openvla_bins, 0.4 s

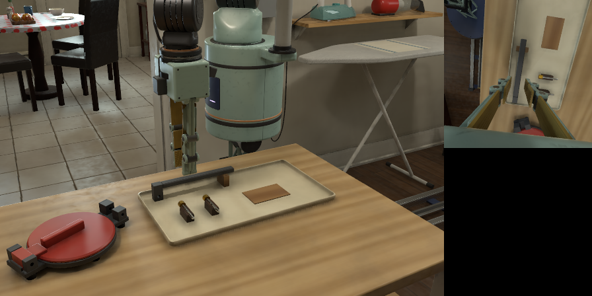R -87 29 1051, 0 92 40, 46 36 -82, 40. Camera 538, 0 -92 -40

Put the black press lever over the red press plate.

128 147 136 128 128 128 40
